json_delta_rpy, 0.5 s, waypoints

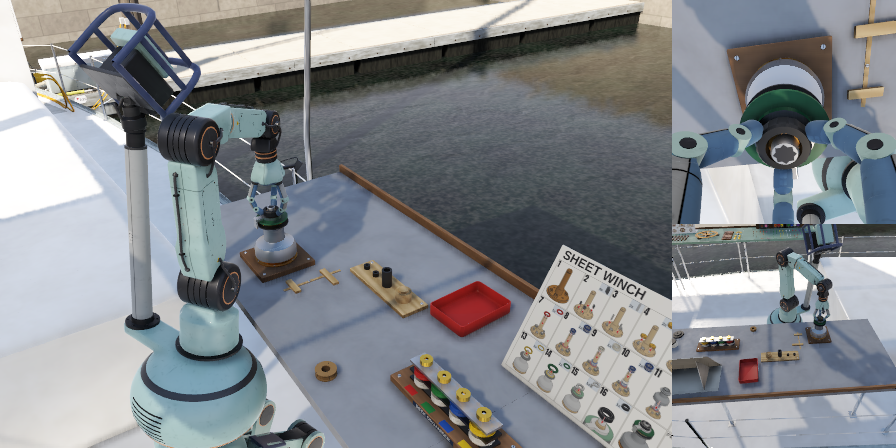R 277 89 177, -1 1 -100, -85 -53 0, 42, tips 0 -28 146, 24 15 146, -27 14 146. Base. Camera -743 -1010 941, 67 56 -49, 62 -78 -5

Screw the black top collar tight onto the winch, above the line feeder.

{"arm": {"position": {"x": -1.1, "y": 0.4, "z": 0.9}, "rotation": {"roll": 0.0, "pitch": 0.0, "yaw": 14.1}, "grip": 0.36, "thumb": {"thumb_x": 0.0, "thumb_y": -5.3, "thumb_z": 0.3}, "index": {"index_x": 3.3, "index_y": 2.1, "index_z": 0.4}, "middle": {"middle_x": -3.8, "middle_y": 2.1, "middle_z": 0.3}}, "base": {"forward": 0.2, "left": 0.2, "turn_left": 0.0}}
